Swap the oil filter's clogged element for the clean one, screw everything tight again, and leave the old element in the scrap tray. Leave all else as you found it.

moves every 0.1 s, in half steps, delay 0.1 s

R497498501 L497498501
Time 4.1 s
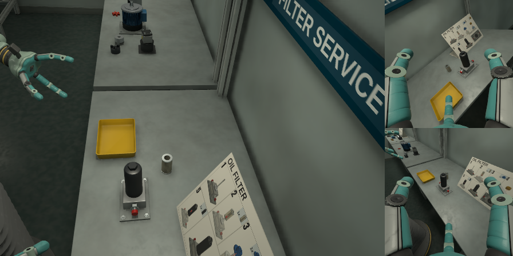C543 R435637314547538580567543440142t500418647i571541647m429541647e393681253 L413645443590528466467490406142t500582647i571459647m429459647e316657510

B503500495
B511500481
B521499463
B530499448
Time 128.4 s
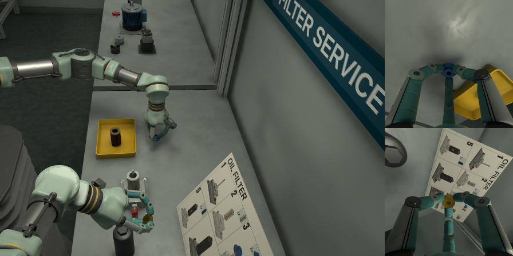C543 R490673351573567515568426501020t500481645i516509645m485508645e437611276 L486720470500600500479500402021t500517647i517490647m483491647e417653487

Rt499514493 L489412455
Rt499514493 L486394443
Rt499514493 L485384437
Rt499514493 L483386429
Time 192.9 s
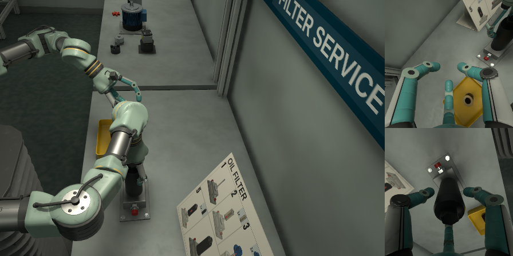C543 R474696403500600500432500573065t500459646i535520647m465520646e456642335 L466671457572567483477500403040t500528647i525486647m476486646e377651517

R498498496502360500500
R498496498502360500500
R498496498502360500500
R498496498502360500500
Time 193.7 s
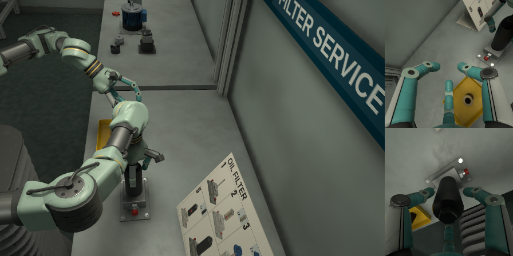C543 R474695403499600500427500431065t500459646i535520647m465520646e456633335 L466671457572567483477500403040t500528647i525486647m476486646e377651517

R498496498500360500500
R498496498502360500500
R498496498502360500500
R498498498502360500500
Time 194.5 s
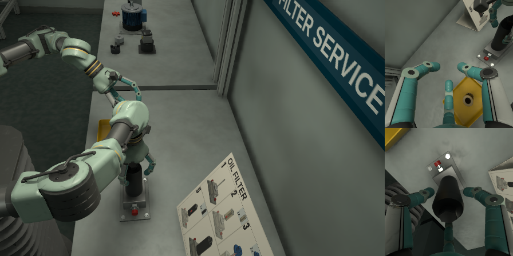C543 R474695404499600500569500428065t500459646i535520647m465520646e455626336 L466671457572567483477500403040t500528647i525486647m476486646e377651517

R498496496502360500500
R498498496502360500500
R498498498502362500500
R498498498502368500500
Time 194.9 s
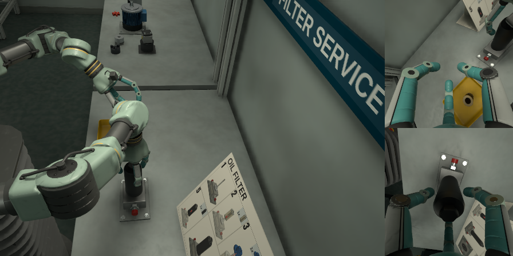C543 R474695403500600500600500498065t500459646i535520647m465520646e455624336 L466671457572567483477500403040t500528647i525486647m476486646e377651517

R498496498502378500500
R498496498500402500500e493476513
R498498498500440500500
hold
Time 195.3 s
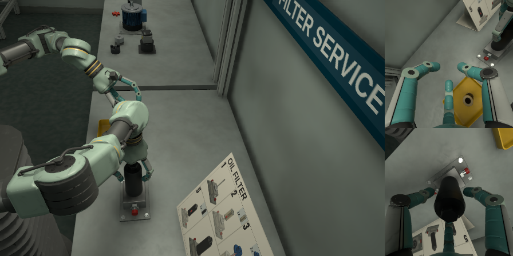C543 R474695403499600500578500562065t500459646i535520647m465520646e454621337 L466671457572567483477500403040t500528647i525486647m476486646e377651517

hold
hold
hold
Rt500504500i496498500m503498500
Rm504498500
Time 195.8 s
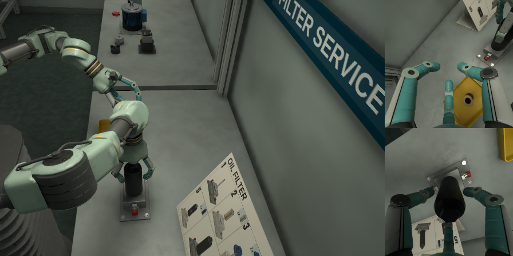C543 R474695403499600500570501571065t500459646i535520647m465520646e454619338 L466671457572567483477500403040t500528647i525486647m476486646e377651517

Rt500505500i495498500m504498500
Rt500505500i495497500m504498500
Rt500504500i500500499m504498500
R498496496t500504500m504498500
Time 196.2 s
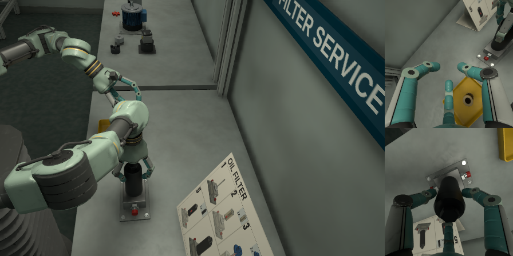C543 R474695404499600500570501571056t500465646i532519647m469518646e454619338 L466671457572567483477500403040t500528647i525486647m476486646e377651517

R498496496500506498500t500501500i498499499m501500500
R498496498500544498500t500509498i486492497m510494497
R496498498500588498500t500517494i476486491m520488491
R496498498500622500500t500522491i470483487m526484487
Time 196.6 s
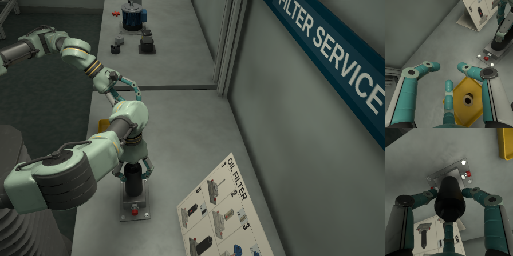C543 R474695403500600500574500567053t500466647i532518646m471518647e454619338 L466671457572567483477500403040t500528647i525486647m476486646e377651517

R498498496500638500500
R498496498500644500500i471485487
R498496498498646500500
R498496498498646500500
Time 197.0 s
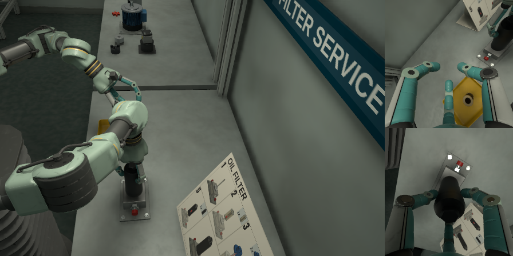C543 R473695404500600500600500502051t500468646i531517646m472516646e454620337 L466671457572567483477500403040t500528647i525486647m476486646e377651517

R498496498498646500500
R498496496500646500500
R498496496498646500500
R500496496498646500500
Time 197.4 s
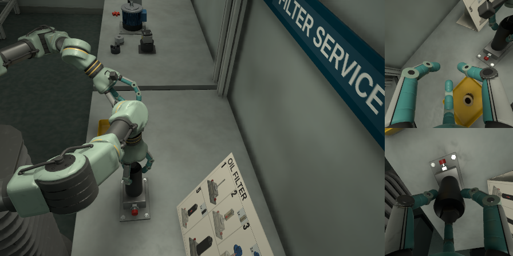C543 R473695404499600500570500429051t500467646i530517646m471516646e454622337 L466671457572567483477500403040t500528647i525486647m476486646e377651517

R500496496498646500500
R498496496498646500500
R498496496498646500500
R498496496498646500500m527487488
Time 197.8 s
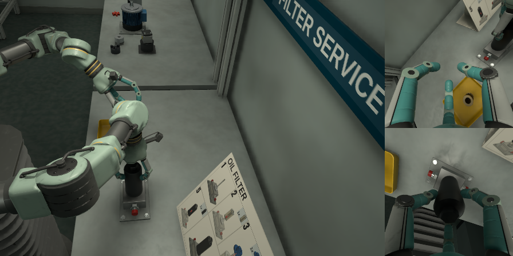C543 R473695404500600500496500400051t500467646i530517646m471515646e455624336 L466671457572567483477500403040t500528647i525486647m476486646e377651517

R498496494498646500500
R498496494498646500500
R498496494500646500500
R498496494500646500500
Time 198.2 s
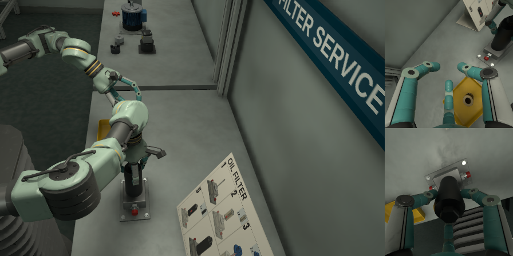C543 R473695404500600500425500434051t500467646i530517646m471516646e455626336 L466671457572567483477500403040t500528647i525486647m476486646e377651517

R496496494500646500500
R496496494498646502500
R496496496498646502500
R496496496498646502500e502528502
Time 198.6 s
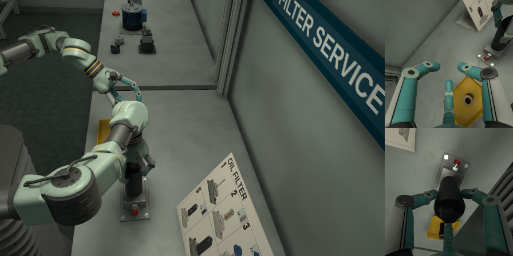C543 R474695404500600501400500510051t500468646i529518646m471516646e456629335 L466671457572567483477500403040t500528647i525486647m476486646e377651517

R496496496498646500500
R496496496498646500500
R496496496498646500500i473484488m528487487
R496496496500644500500
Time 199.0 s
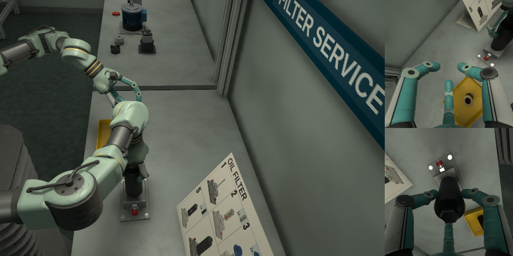C543 R474696404500600500439500579051t500468646i530518646m471516646e456633335 L466671457572567483477500403040t500528647i525486647m476486646e377651517

R496496496500644500500
R494496498500644500500
R496496498498642500500
R496496498498622500500e499552512 Le502502500
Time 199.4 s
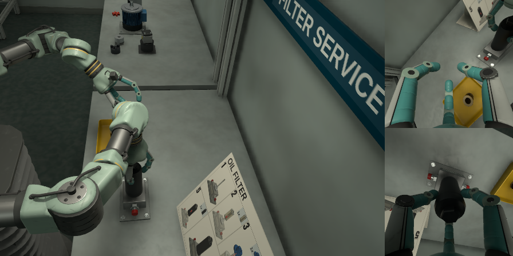C543 R474696404500600501516499599051t500468646i530517646m472517646e456637334 L466671457572567483477500403040t500528647i525486647m476486646e377651517

R496496500498598500500e495584518
R496496498500580500500
R496498498500572500500
R496498498500554500500
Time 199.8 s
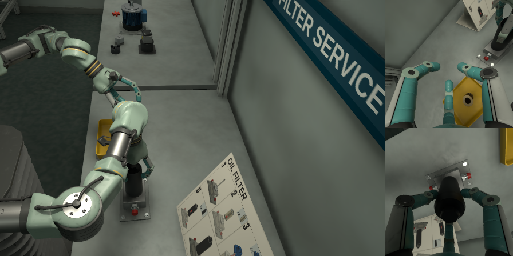C543 R474696403500600500570500572051t500468646i531517646m472517646e456648336 L466671457572567483477500403040t500528647i525486647m476486646e377651517

hold
R496496500500514502500
Ri471486487
hold
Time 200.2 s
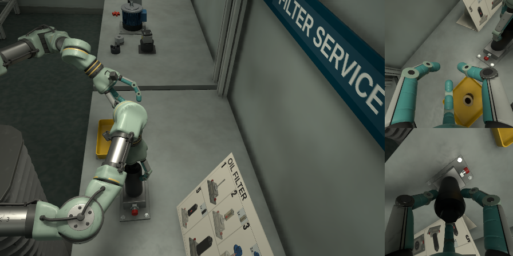C543 R474696403500600501585500553051t500468646i531517646m472517646e454657338 L466671457572567483477500403040t500528647i525486647m476486646e377651517

hold
R498496498498496500500t500512496i482491494m517491494
R498496498498490500500t500502499i497498499m503498499
R498496498500472500500t500499500i501500500m499501500
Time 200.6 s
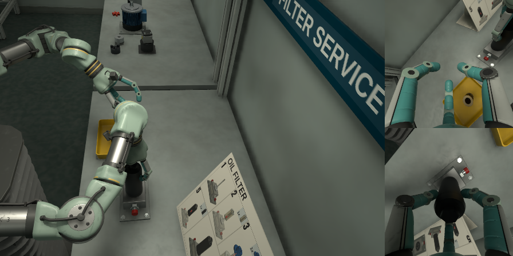C543 R473696403499600500585500553051t500468646i530518646m471517646e454657339 L466671457572567483477500403040t500528647i525486647m476486646e377651517

R498496498500450500500t500498500i502501500m499502500e504474494
R498498498500418500500t500497500i503501500m498503500
R498498498502390500500t500495500i505502500m497503500
R498498498502370500500t500494500i503502500m496502500
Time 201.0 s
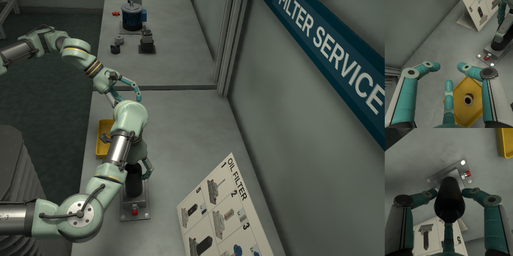C543 R473695404500600500570500571057t500465646i532519647m468518646e455654338 L466671457572567483477500403040t500528647i525486647m476486646e377651517

R498496496502364500500i502501500
R498496496502362500500
R498496496502360500500
R498498496502360500500
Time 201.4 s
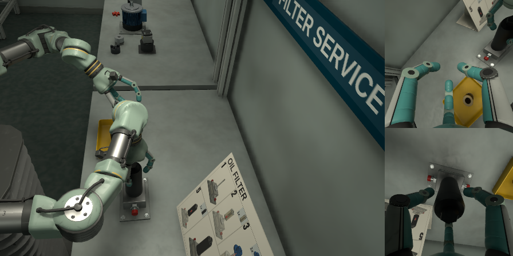C543 R473696404500600500504500600065t500459646i535520647m465520646e456648336 L466671457572567483477500403040t500528647i525486647m476486646e377651517

R498498498502360500500
R498496498502360500500
R498496498502360500500
R500496498502360500500
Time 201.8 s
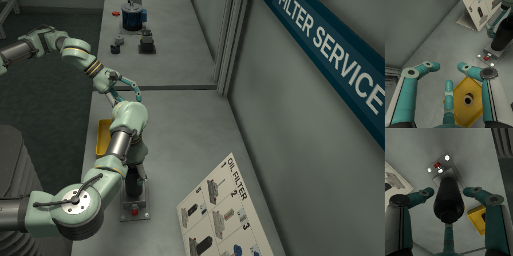C543 R473696404500600500432500573065t500459646i535520647m465520646e456642335 L466671457572567483477500403040t500528647i525486647m476486646e377651517

R498498496502360500500
R498498496502360500500e500478504
R498498496502360500500
R498496498502360500500
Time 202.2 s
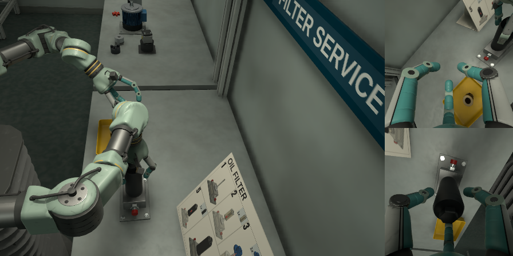C543 R473696403500600500400500503066t500459646i535520647m465520646e456637335 L466671457572567483477500403040t500528647i525486647m476486646e377651517

R498496498502360500500
R498496498502360500500
R498498498502360500500
R498496498502360500500
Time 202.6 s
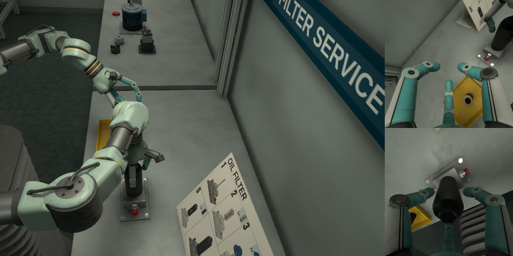C543 R473696404499600500427500431066t500459646i535520647m465520646e456633335 L466671457572567483477500403040t500528647i525486647m476486646e377651517

R498498498502360500500
R498496498502360498500
R498498498502360498500e498486506
R498498498502360500500
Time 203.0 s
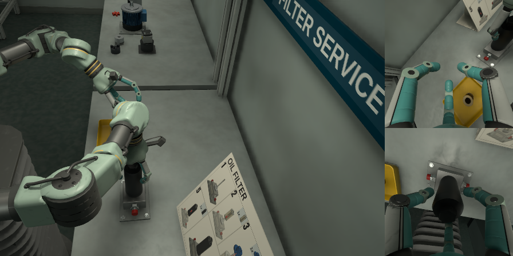C543 R474696404499600500497500400066t500459646i535520647m465520646e456629335 L466671457572567483477500403040t500528647i525486647m476486646e377651517

R498496498502360500500
R498496498502360500500
R498496498502360500500
R498498498500360500500
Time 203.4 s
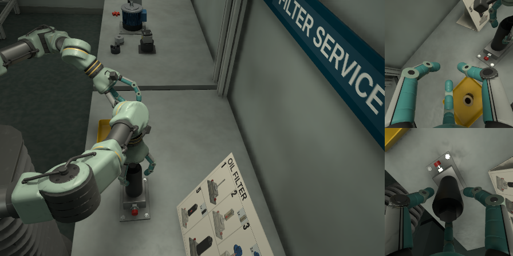C543 R474695404500600500569500428066t500459646i535520647m465520646e455626336 L466671457572567483477500403040t500528647i525486647m476486646e377651517

R498498498500360500500
R498498498502360500500
R498498498502360500500
R498496496502360500500
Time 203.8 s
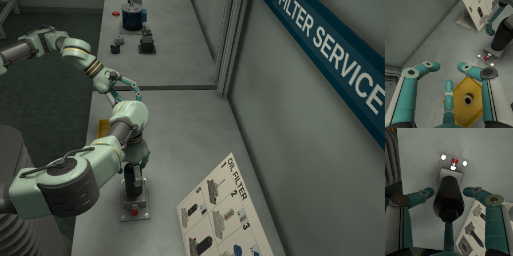C543 R474696404500600500600500498066t500459646i535520647m465520646e455623337 L466671457572567483477500403040t500528647i525486647m476486646e377651517

R498496496502368500500
R498496496500404500500e495484510
R498498498500446500500
hold
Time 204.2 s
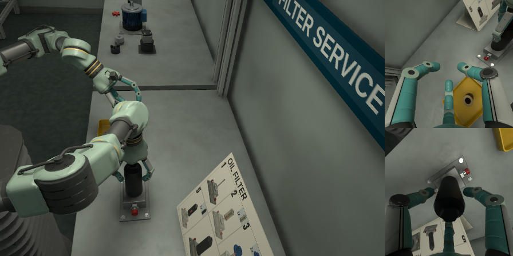C543 R474695404500600500576500565066t500459646i535520647m465520646e454621337 L466671457572567483477500403040t500528647i525486647m476486646e377651517

hold
hold
hold
Rt500504500i496498500m504498500
hold
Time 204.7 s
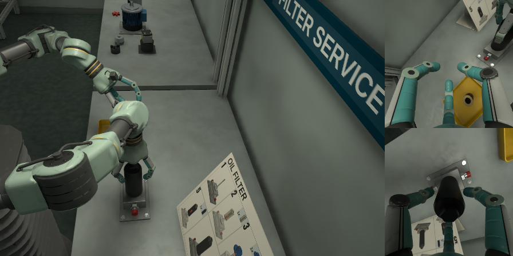C543 R474696404500600500570500571066t500459646i535520647m465520646e454620338 L466671457572567483477500403040t500528647i525486647m476486646e377651517

Ri496498500
Rt500504500i496498500m504498500
Ri496498500m504498500
Rt500504501i501500500
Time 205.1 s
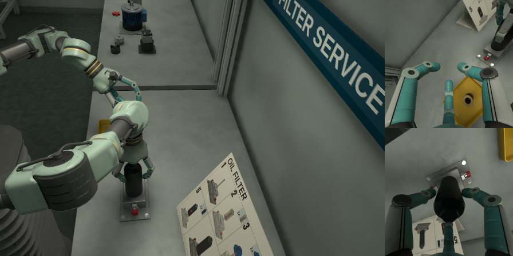C543 R474696404500600500570500571057t500463646i532518647m469518646e454620338 L466671457572567483477500403040t500528647i525486647m476486646e377651517

Rt500498501i501500500m500500501
Rt500507498i489493496m509494497
Rt500516494i477487491m519488492
Rt500522492i471483487m527484487
R496496498500524500500
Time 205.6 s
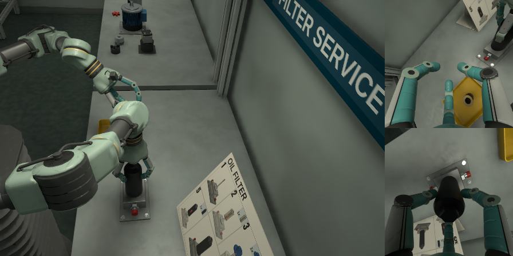C543 R474696404500600500570500571052t500466646i530517646m472516646e454620338 L466671457572567483477500403040t500528647i525486647m476486646e377651517

R496496496500566500500
R496496498500608500500m525486488
R496496498500632500500
R496496498498642500500
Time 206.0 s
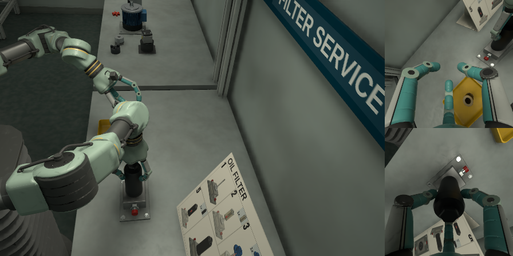C543 R474696404499600500591500541051t500466646i530517646m472516646e454620337 L466671457572567483477500403040t500528647i525486647m476486646e377651517

R496496498498644500500
R498496498498646498500
R498496498498646498500
R498496498498646498500
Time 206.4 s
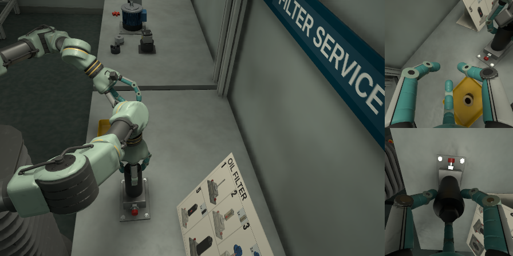C543 R473696404500600500593500462051t500466646i530517646m472516646e454622337 L466671457572567483477500403040t500528647i525486647m476486646e377651517

R498496498500646500500
R498496498500646500500
R498496498500646500500
R500496498498646500500
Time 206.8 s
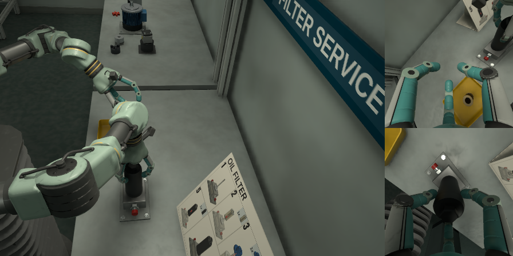C543 R473696404499600500536501407051t500466646i529517646m472516646e455624336 L466671457572567483477500403040t500528647i525486647m476486646e377651517

R500496498498646500500e504524504
R500496496498646500500
R500496496498646500500
R500496496498646500500
